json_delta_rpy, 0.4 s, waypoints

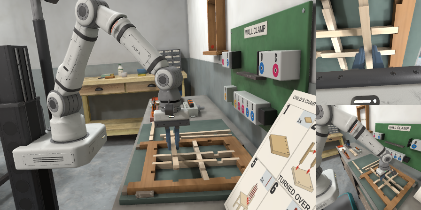R 520 -236 81, 0 0 -100, -100 -7 0, 14. Camera 548 -1002 383, -9 97 -21, 99 7 -8

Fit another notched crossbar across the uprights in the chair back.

{"arm": {"position": {"x": 0.1, "y": -0.9, "z": -8.6}, "rotation": {"roll": 0.1, "pitch": 0.0, "yaw": 0.0}, "grip": 0.00}}
